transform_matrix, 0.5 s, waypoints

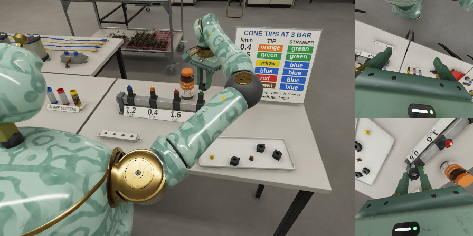R 554 -387 185, -1 1 -100, 65 76 0, 28. L 291 166 372, 1 1 -100, 0 100 1, 110. Base. Camera -195 -344 674, 75 6 -66, 5 -100 -4
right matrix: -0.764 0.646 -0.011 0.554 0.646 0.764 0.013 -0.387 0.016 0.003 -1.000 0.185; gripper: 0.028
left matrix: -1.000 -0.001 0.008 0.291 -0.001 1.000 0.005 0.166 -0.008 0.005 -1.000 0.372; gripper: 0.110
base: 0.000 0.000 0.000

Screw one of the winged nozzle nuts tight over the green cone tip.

right matrix: -0.859 0.511 0.002 0.588 0.511 0.859 0.011 -0.386 0.004 0.010 -1.000 0.181; gripper: 0.022
left matrix: -1.000 -0.001 0.007 0.291 -0.001 1.000 0.005 0.166 -0.007 0.005 -1.000 0.372
